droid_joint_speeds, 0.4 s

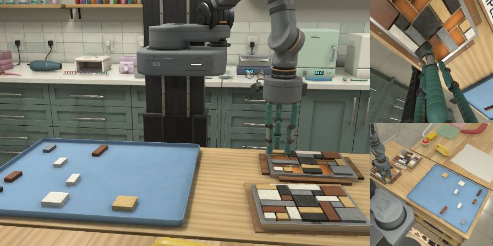R joints -91 56 49 113 -5 20 -60, 342 355 33, 1 0 -100, 100 0 1, 39. Torso joints 863. Base. Camera 1324 215 406, -95 -12 -30, -12 99 0

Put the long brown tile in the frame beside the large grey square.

[0.03, 0.14, -0.32, 0.25, -0.01, 0.08, 0.05, 0.65, 0.000, 0.000, 0.000, 0.000]
